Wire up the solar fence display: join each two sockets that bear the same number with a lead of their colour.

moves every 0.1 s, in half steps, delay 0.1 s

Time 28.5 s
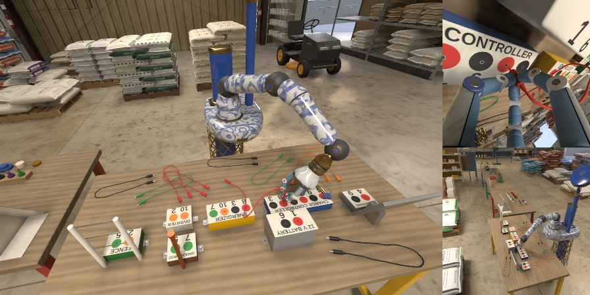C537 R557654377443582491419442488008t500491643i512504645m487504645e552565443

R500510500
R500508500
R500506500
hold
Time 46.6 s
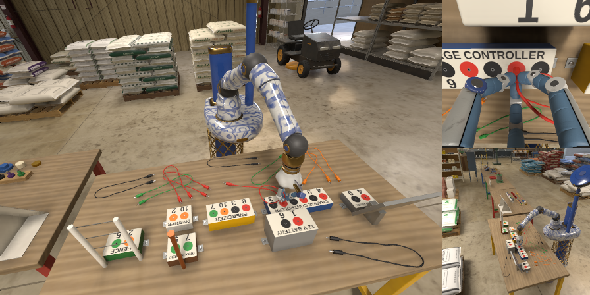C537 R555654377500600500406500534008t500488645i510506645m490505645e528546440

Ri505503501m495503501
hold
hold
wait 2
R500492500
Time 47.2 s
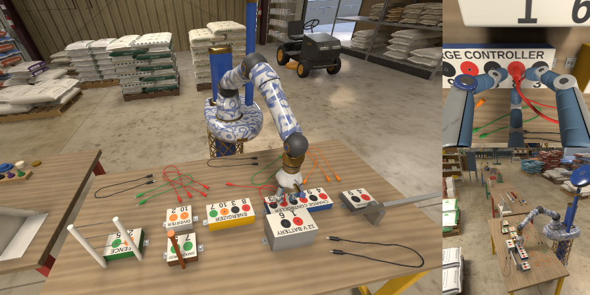C537 R555653377500600500406500534029t500478647i520511647m481511646e528546440

R500482500
R500466502
R498452502500498500500
R494448511500490502500
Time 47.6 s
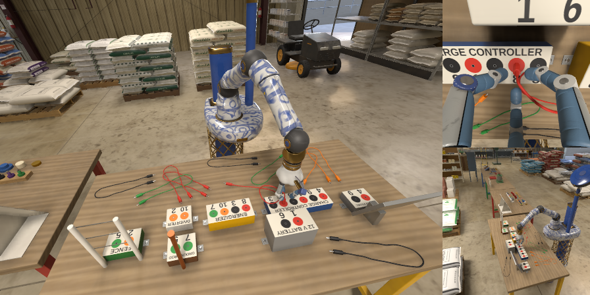C537 R555648377500600500406500534029t500478647i520511647m481511646e528544441

R488454522503480506500
R480470540506460511500
R471488558509444515500
R466502573513432518500
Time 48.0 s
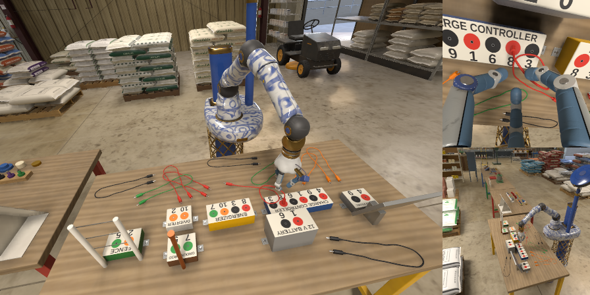C537 R551640383495600501401494513029t500478647i520511647m481511646e526537446

R463508579517426517500
R460510578519422517500
R461512571523422516500e490484514
R464514561527424518500e492496503
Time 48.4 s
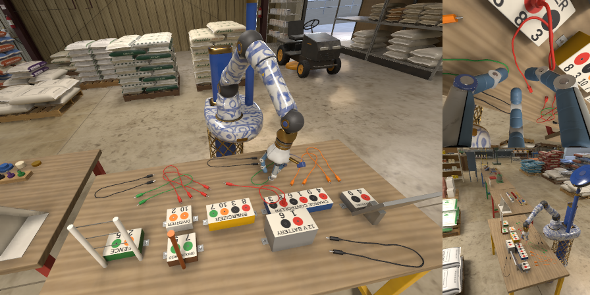C537 R542642400480598506411484458029t500478647i520511647m481511646e525530451

R464512549529426517500
R466512538533426515500
R467514532537426512500
R466514528539430512500
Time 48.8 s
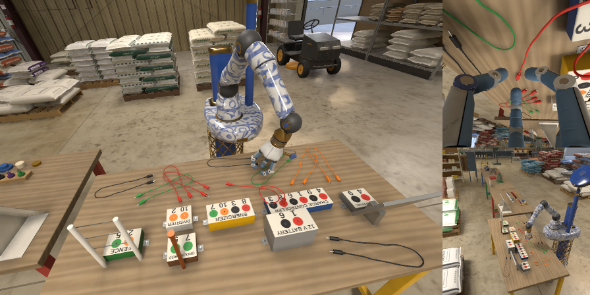C537 R534645410464592511450490414029t500478647i520511647m481511646e524530452

R466514526540432511500
R466514528544432511500
R466514528548432510500
R468514528550436508500e492524477
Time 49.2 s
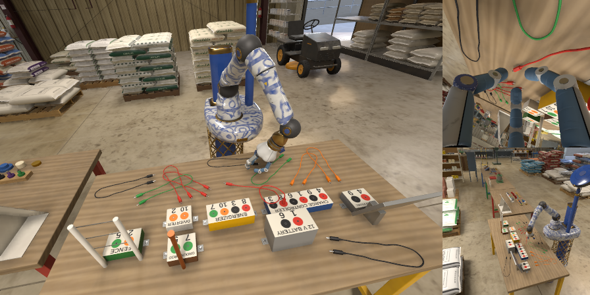C537 R526647416449584516499518402029t500478647i520511647m481511646e523533448

R466514526552438507500e490526475
R465514520554440507500
R466516512556442507500
R462518492558444504500
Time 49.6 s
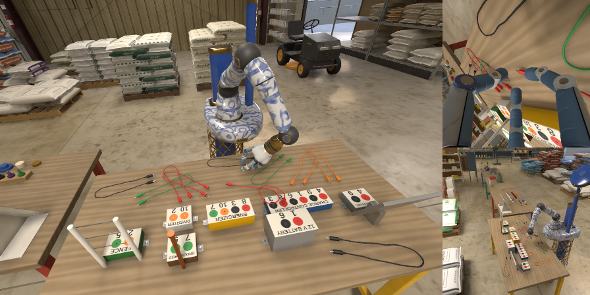C537 R519650421436574521539554425029t500478647i520511647m481511646e522539443

R461522474560448504500
R464528466553456503500
R472534466541466503500
R482538477527478502500
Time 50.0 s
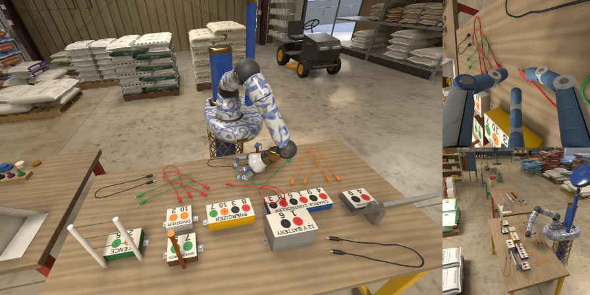C537 R510655416426563524556577470029t500478647i520511647m481511646e521550436

R490540488514490500500
R497534494504496499500
R500522498
R500510500
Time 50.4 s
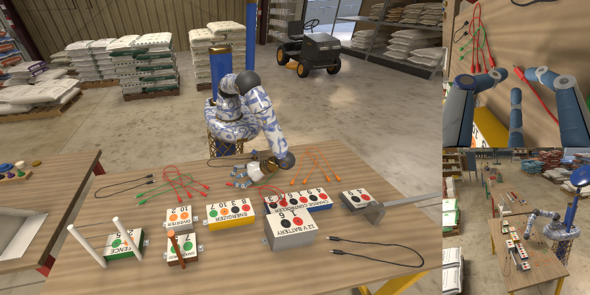C537 R508663413424560525557580482029t500478647i520511647m481511646e521559432

hold
hold
R500500502
hold
R490506500500498500500
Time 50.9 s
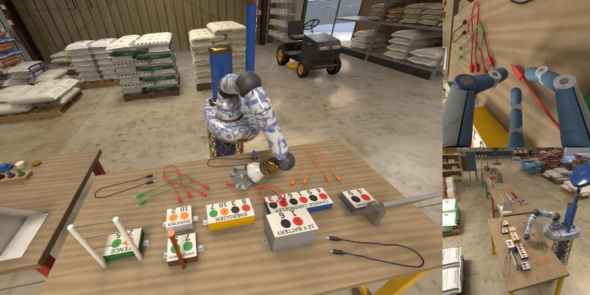C537 R508664413424560524558580482029t500478647i520511647m481511646e522560431

R476514500
R474520500500498500500e485512492
R480522499
R486520500
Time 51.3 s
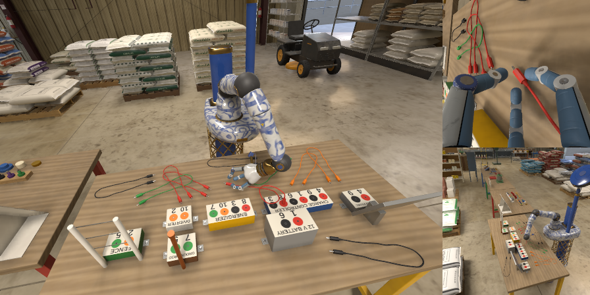C537 R505666413424560523558580483029t500478647i520511647m481511646e520561431

R492518501
R496512503
hold
Ri500503501
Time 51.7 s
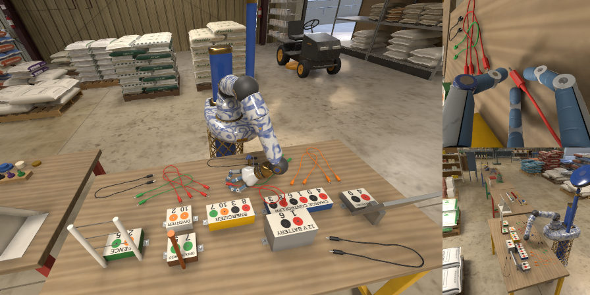C537 R503670413424560523558580483027t500478647i519509646m481509646e519563430

Rm500503501
R500502500t500502500i499503501m501503501
R500504500t500508500i494499501m506499501
R500506500t500509500i493498501m508498501
R498506500t500504498i495500498m505500498
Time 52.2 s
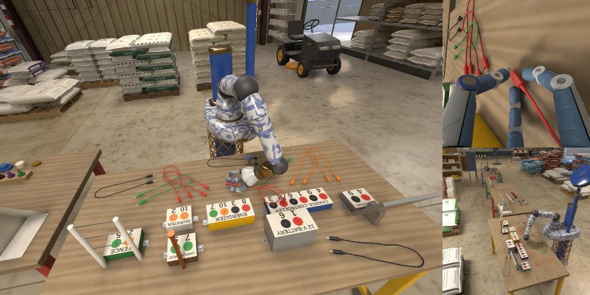C537 R503670413424560523558580483019t500482647i516507646m484507646e519564430

Rt500507497i490497496m510497496
R500504500t500508496i488496494m511496494
hold
hold
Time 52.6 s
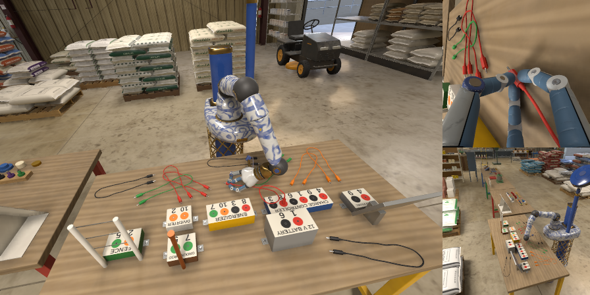C537 R503671413424560523558580483008t500490644i512503645m487503645e519564429

Ri490498496
hold
Rm511498496
R500494500
R500486500
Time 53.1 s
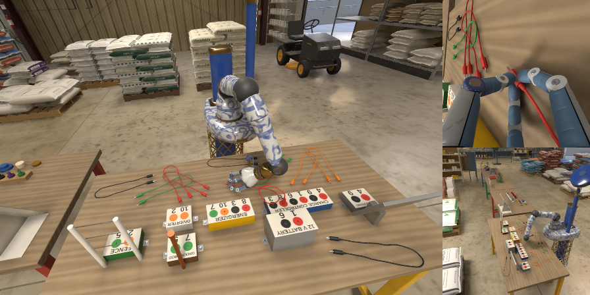C537 R503671413424560523558580483008t500490644i512503645m488504645e519564429

R500476500i489498495m511498495
R500470500
R498468500t500502500
R498466500
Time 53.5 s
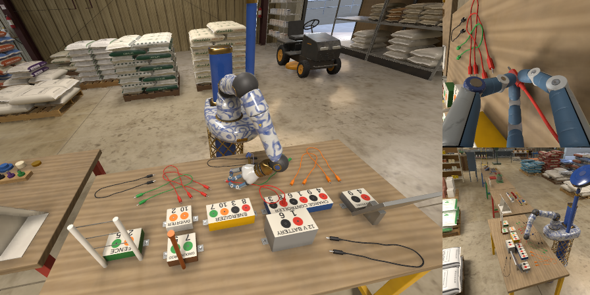C537 R503666413424560523558580482007t500491644i512504645m488504645e519561431

R500476500
Ri488498495
R500498500
Rt500501499m512498494
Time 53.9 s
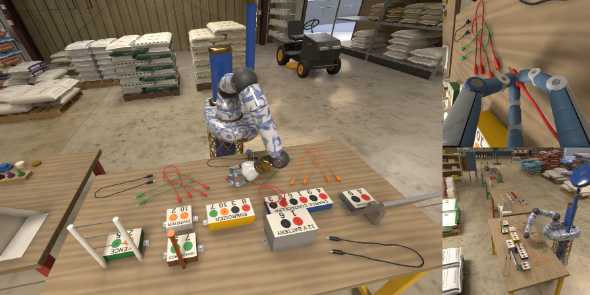C537 R503662413424560523558580483007t500492644i512504646m488504645e518557432

Ri488497494
R500492500
R500484498500500498500
R502472487495500485500
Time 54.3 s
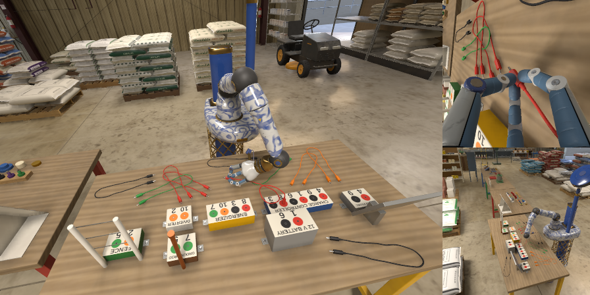C537 R503661413424560523558580483007t500491644i512504646m488504645e518556432

R504460475489500471500
R507456460484502454500
R509456448479502439500e404420545
R510456437475502427500e387428554
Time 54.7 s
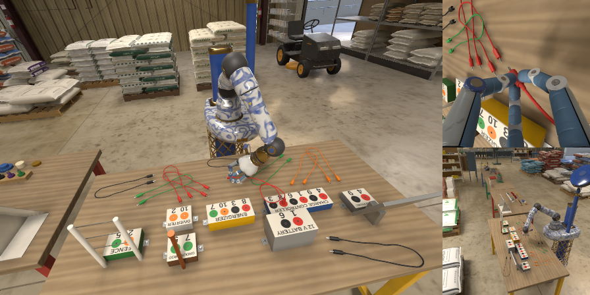C537 R505653407442580517576560476007t500491644i512504646m488504645e510545437

R509456434473504423500e386446556
R513456431475504423500m512499494e383468552
R512456429475502423500t500501500i487498494e376494543
R512456425475502423500
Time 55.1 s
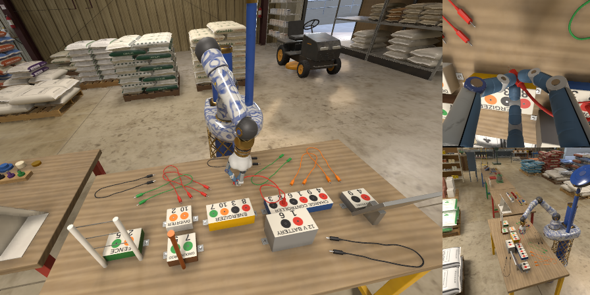C537 R509645392493600501594507468007t500491644i512504646m488504645e486533448

R513456421475504425500
R514464425479504437500
R511478433483502450500m513498494
R508504454488500466500
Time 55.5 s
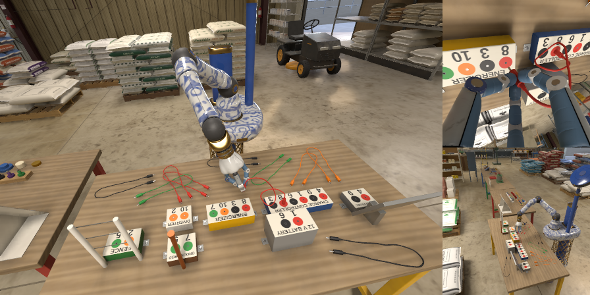C537 R513636376539591486585458469007t500492644i512505646m488505645e462541452

R506528475495500481500
R502540489
R501542496497502496500
R500534500
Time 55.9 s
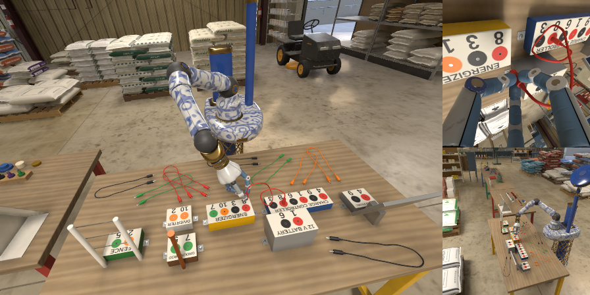C537 R515642371550585483579447470007t500492644i512505646m488505645e455552450

R500522502500500500500
R502512500t500499500
Ri487498493
Rm513499494
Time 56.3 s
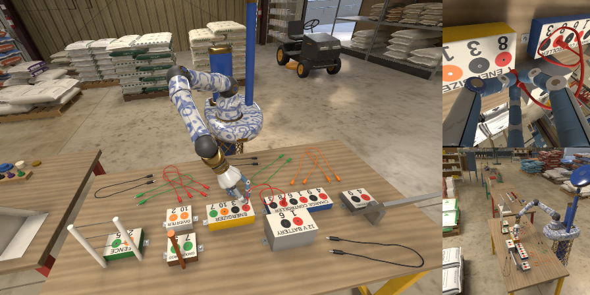C537 R515646371550585483579447470007t500491644i512504646m488505645e454556448

Ri487498494
hold
R498506502500500498500
R496512503499500496500
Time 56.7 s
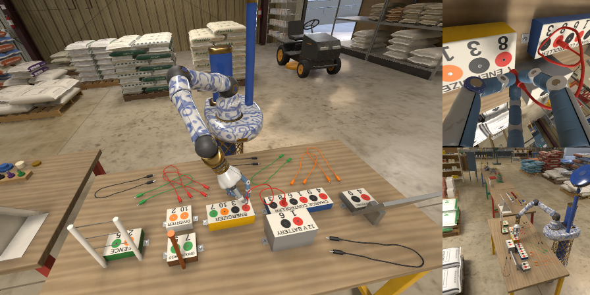C537 R515646371551584482579447470008t500491644i512504645m488505645e455556448

R496516503499500494500
R498518502499502494500
R498514500
R500512500
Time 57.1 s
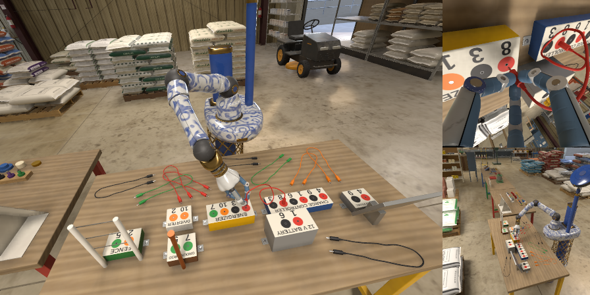C537 R514650371554582482577443470008t500491644i512504645m488505645e452559449

R500510500
R500510500
hold
R500502500
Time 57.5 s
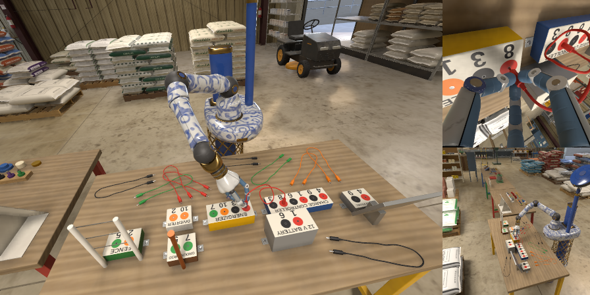C537 R514652371554582482577443470008t500491644i512505645m488505645e452561448

R500502500
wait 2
R500504500
R500508500m512498494
R500508500t500503498i490496495m510496495
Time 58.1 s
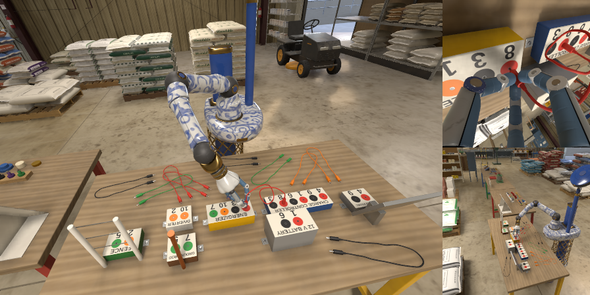C537 R514652371554582481577443470008t500491644i512505645m488505645e452561448

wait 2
Ri489497495
R500502500t500501500i491498496m509498496
Ri496499499m504499499
R500500500t500499500i501500500m499500500
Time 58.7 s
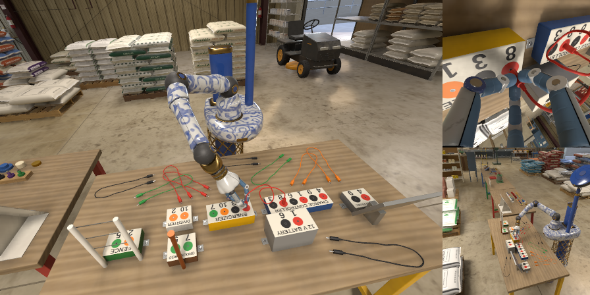C537 R514653371554582482577443470007t500492643i512504645m488504645e452561448

hold
Rt500498500i501501500m499501500
R502498502504498511500t500497500i502501500m498501500
R504492499508498525500t500496500i503503500m497502500
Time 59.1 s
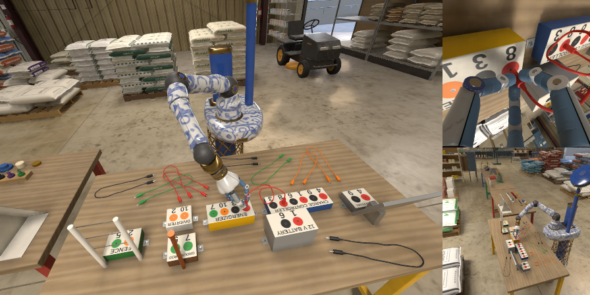C537 R514653371554582482577443470010t500491643i514505646m486505646e452561448

R510488498512500534500i503502500
R510486498515500540500t500495501i502503500m498503500
R508486499516500544500t500494502
R508486497516500546500t500494503i501503501m499503501
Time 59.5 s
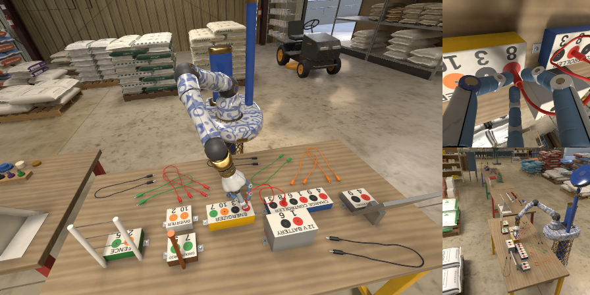C537 R515652371534594489587465467018t500486644i517507646m483507646e466551443

R508486497513500542500t500496502
R508488499512500536500
R504492499508500523500t500499500
Rt500499500
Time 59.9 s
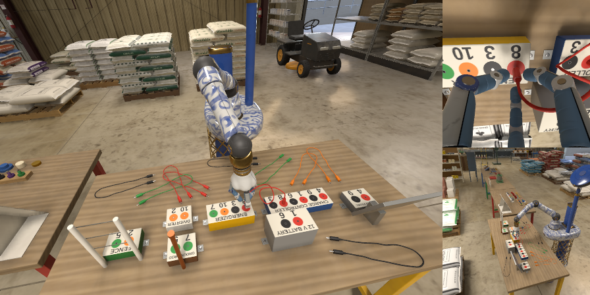C537 R515649371505600499594495465024t500480646i518510647m482510646e485547438

R500500500501500504500
hold
hold
R502498500t500501500i498499500m501500500
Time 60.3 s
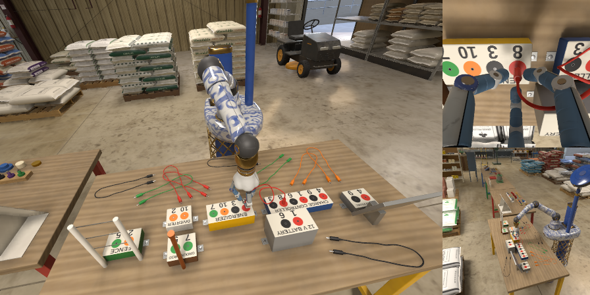C537 R516649371500600500594500465025t500479646i518510647m482510646e488547437

R504498497t500504500i496498500m504498500
Ri495498500
R502500500t500504500i495497500m504498500
Rt500504500i495497500m504498500
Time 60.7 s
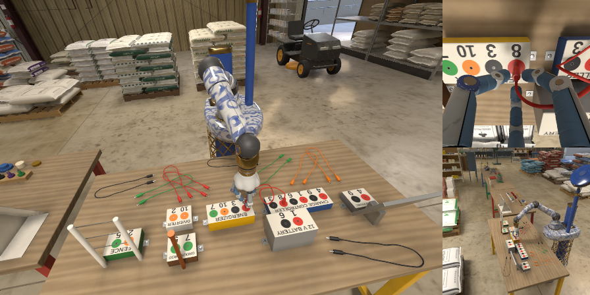C537 R516648370500600500594500465019t500482646i515508647m485509647e488547437

R500502500t500504500i495497500m504498500
R500508500t500504500i495497500m504497500e491508497
R500514500t500504501i495497500m504497500e493512495
R500516500t500504501i495497500m505497500
